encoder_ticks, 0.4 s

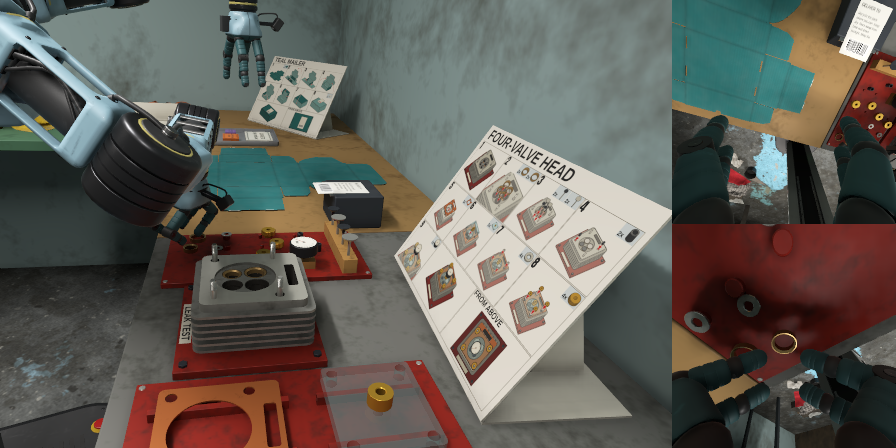R joints 44 47 -73 122 -116 84 32, 315 -103 827, -13 16 -98, -79 -61 0, 27, tips 19 -22 109, 19 22 109, -19 22 109, -19 -22 109. L joints 104 32 -90 84 -79 99 -37, 518 135 1090, 0 0 -100, 0 -100 0, 112, tips 19 66 131, 19 -66 131, -19 -66 131, -19 66 131. Torso joints 715. Base. Camera 155 -934 1213, 47 80 -38, 87 -48 7
2544,2582,1214,3441,733,3002,2416,27,19,-22,109,19,22,109,-19,22,109,-19,-22,109,3227,2410,1026,2999,1146,3169,1623,112,19,66,131,19,-66,131,-19,-66,131,-19,66,131,715,0,0,2048

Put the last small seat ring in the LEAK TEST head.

2530,2579,1204,3419,714,2981,2402,28,19,-22,109,19,22,108,-19,22,109,-19,-21,109,3227,2410,1025,2999,1146,3169,1623,112,19,66,131,19,-66,131,-19,-66,131,-19,66,131,715,0,0,2048
